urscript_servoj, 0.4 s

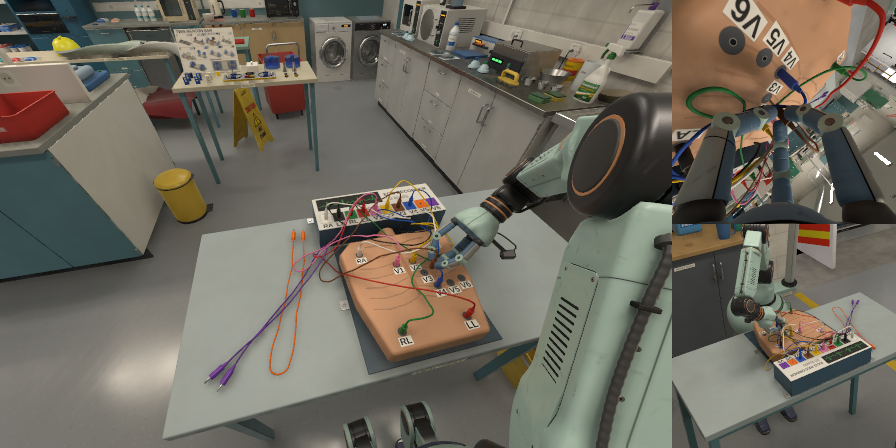R joints 37 23 99 34 91 -157, 342 -115 110, -17 72 -67, -20 64 74, 10, tips 0 -18 147, 11 2 146, -10 0 145. Torso joints 186. Base. Head -13 46. Camera 56 192 587, 68 -16 -72, -22 -97 0
servoj([0.6432, 0.4067, 1.7335, 0.5893, 1.5893, -2.7467])
rq_move(237)
set_thumb([0.000, -0.018, 0.147])
set_index([0.011, 0.002, 0.146])
set_middle([-0.010, 0.000, 0.145])
set_torso([0.186])
set_base([0.000, 0.000, 0.0000])
set_head([-0.2245, 0.7988])

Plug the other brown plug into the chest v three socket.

servoj([0.6367, 0.4028, 1.7388, 0.5849, 1.5757, -2.7385])
rq_move(255)
set_index([-0.005, 0.000, 0.138])
set_middle([0.006, 0.000, 0.138])
set_head([-0.2234, 0.7992])
